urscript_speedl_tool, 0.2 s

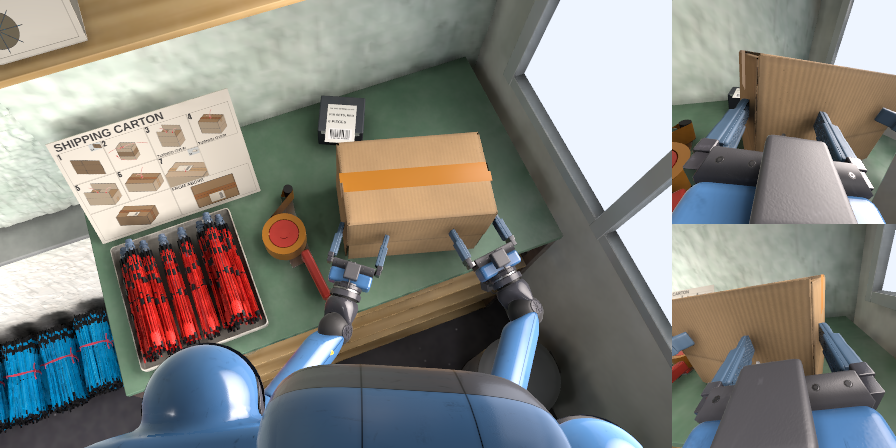R 314 1258 496, -46 -10 88, 89 -4 46, 94. L 62 1259 473, 29 -10 95, 96 4 -28, 94. Base. Camera 1416, 0 93 37, 100 0 0

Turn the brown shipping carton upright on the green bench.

speedl(in_tool([0.052, -0.015, 0.042, -0.05, -0.25, 0.09]), a=5) # right
rq_move(0) # right
speedl(in_tool([0.051, 0.002, 0.047, 0.00, -0.25, -0.08]), a=5) # left
rq_move(0) # left
set_base([0.000, 0.000, 0.00])
